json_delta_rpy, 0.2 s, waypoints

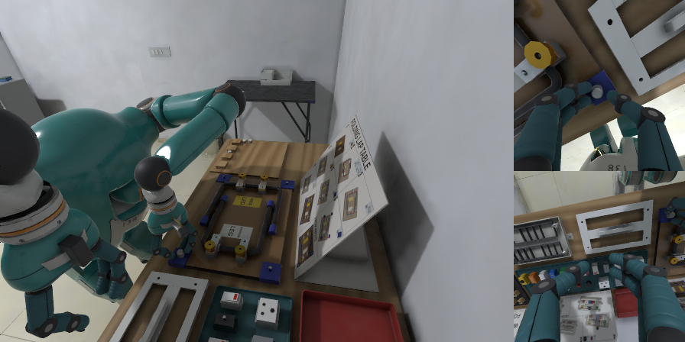R 409 -346 238, 1 0 -100, 1 100 0, 28, tips 0 -23 146, 12 22 146, -12 22 147. L 346 -109 45, 1 0 -100, -53 -85 0, 22, tips 0 20 145, 12 -19 147, -12 -20 147. Base. Camera 682 -458 563, -26 79 -55, 96 29 -4

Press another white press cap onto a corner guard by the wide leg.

{"right": {"position": {"x": 0.0, "y": 0.0, "z": 0.1}, "index": {"index_x": 0.0, "index_y": 0.4, "index_z": -0.1}, "middle": {"middle_x": 0.0, "middle_y": -0.1, "middle_z": 0.1}}, "left": {"position": {"x": -0.5, "y": 3.6, "z": 24.0}, "grip": 0.28, "thumb": {"thumb_x": 0.0, "thumb_y": 7.3, "thumb_z": -0.4}, "index": {"index_x": 0.0, "index_y": -7.1, "index_z": -0.4}, "middle": {"middle_x": 0.0, "middle_y": -6.9, "middle_z": -0.1}}, "base": {"forward": -0.1, "left": 0.1, "turn_left": 0.0}}
